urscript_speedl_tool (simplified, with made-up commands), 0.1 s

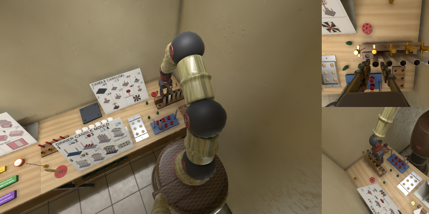R 35 882 624, 0 100 0, 90 0 43, 33. Base. Camera 1853, 0 87 50, 100 0 0

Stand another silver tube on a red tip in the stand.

speedl(in_tool([0.000, 0.003, 0.034, 0.02, -0.03, 0.00]), a=5)
rq_move(225)
set_base([0.000, 0.000, 0.00])
